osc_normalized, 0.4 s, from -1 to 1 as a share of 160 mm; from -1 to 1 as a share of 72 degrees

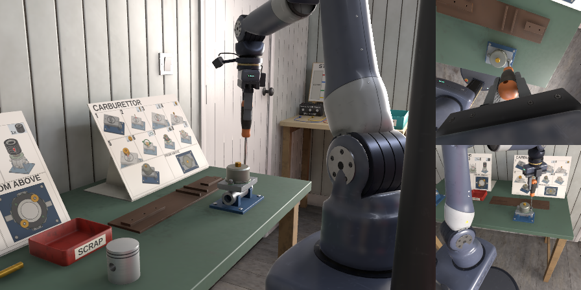R 462 -198 242, 3 1 -100, 68 -74 1, 31. Base. Camera -160 664 382, 63 -75 -21, -77 -64 0

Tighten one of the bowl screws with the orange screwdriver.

[0.007, -0.008, 0.004, -0.004, -0.003, 0.625, 0.60, 0.000, 0.000, 0.000]
